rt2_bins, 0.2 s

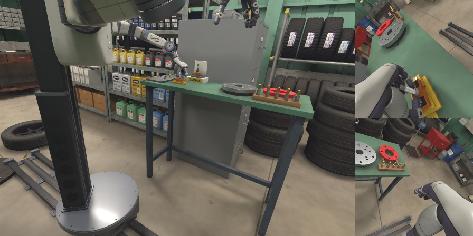R 555 -286 1209, 0 0 -100, 100 0 0, 96, tips 15 -12 123, 21 106 124, 4 106 125, -13 107 122, -28 104 102. L 541 328 915, -1 1 -100, -70 71 2, 13, tips 17 -27 107, 18 -67 108, 6 -43 74, -9 -40 66, -21 -39 60. Base. Camera 228 -903 1129, 23 90 -38, 97 -22 5

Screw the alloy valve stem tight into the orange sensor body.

0 128 128 128 128 128 128 0 128 128 128 128 128 128 128 128 128 128 128 128 128 128 128 128 128 127 128 127 142 219 128 128 128 128 128 128 128 128 128 128 128 128 128 128 128 128 128 128
